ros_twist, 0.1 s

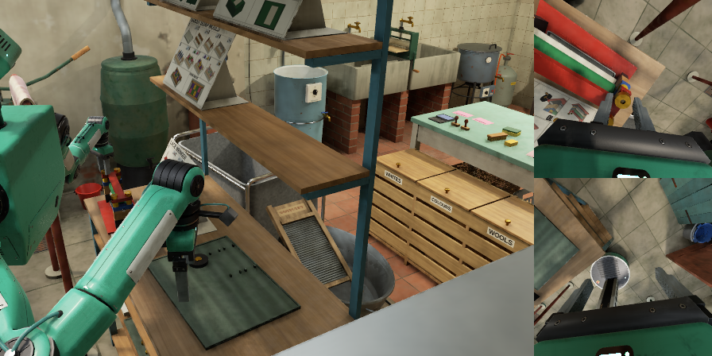R 506 -278 1346, 0 0 -100, 0 -100 0, 110. L 26 921 1025, 0 0 -100, -72 70 0, 35. Base. Camera 621 -1097 1957, 5 90 -44, 100 -5 0

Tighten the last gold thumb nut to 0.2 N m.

right_twist: {linear: {x: 0.000, y: 0.000, z: 0.000}, angular: {x: 0.00, y: 0.00, z: 0.00}}
right_gripper: {position: 0.110}
left_twist: {linear: {x: 0.000, y: 0.000, z: 0.000}, angular: {x: -0.01, y: 0.00, z: -0.52}}
left_gripper: {position: 0.000}
cmd_vel: {linear: {x: 0.000, y: 0.000}, angular: {z: 0.00}}
